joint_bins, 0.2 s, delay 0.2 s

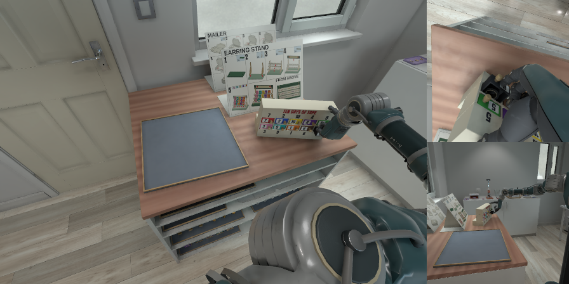R joints 107 138 -104 93 -108 60 12, 113 -759 935, 54 -74 -41, -24 33 -91, 65, tips 15 -8 123, 14 100 125, 6 44 74, -10 40 66, -21 39 60. Torso joints 701. Base. Head -50 48. Camera 98 -63 1422, 43 -51 -74, -77 -64 0

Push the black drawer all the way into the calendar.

130 131 126 130 125 122 129 132 128 128 128 128 127 128 128 128 128 128 128 128 128 128 128 128 128 128 128 128 128
